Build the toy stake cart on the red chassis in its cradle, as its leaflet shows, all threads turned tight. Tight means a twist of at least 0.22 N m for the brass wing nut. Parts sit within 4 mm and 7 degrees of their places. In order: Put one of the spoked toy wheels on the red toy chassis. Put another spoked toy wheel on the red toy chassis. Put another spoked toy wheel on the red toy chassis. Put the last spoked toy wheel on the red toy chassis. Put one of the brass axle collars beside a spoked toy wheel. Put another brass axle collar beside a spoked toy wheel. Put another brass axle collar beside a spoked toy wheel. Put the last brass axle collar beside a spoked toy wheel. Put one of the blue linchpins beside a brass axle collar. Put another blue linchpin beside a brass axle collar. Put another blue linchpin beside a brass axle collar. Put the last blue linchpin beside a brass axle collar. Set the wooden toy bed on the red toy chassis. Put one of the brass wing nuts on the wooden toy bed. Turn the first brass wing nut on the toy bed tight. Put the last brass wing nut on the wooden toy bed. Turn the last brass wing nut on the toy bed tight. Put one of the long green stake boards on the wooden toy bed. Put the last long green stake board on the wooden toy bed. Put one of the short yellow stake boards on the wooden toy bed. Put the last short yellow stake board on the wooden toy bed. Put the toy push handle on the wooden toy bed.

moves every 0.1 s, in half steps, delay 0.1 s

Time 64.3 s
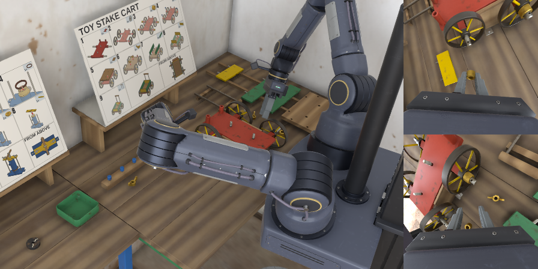C540 R567781612478590462502539592037e603656615 L499780561533585542547524415020e488693468

R536506483500540447500 L541484516515466446500
R536506481500540447500 L538484513513468450500
R539506480498542446500 L532484511511474457500
R536504481500542447500 L525488509509482469500
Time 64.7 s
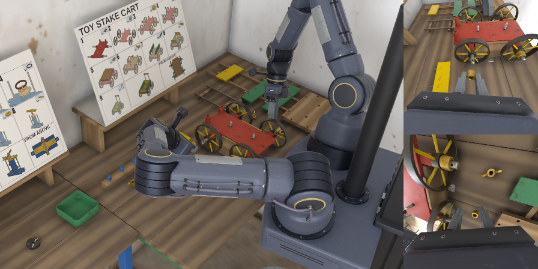C540 R575782608502593464543531585037e588653607 L507777565550564559572508431020e486707460

R534502480500540447500 L517492506505486479500
R532502482498538451500 L512496502503492486500
R529502485499532460500 L506498500502496494500
R521500488500524470500 L502498501
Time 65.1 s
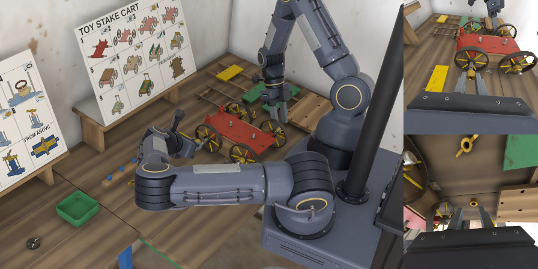C540 R581783604525588459573510568037e573657601 L510776566553555565578499437020e486713456

R515500488499516478500
R509500493500510487500
hold
hold
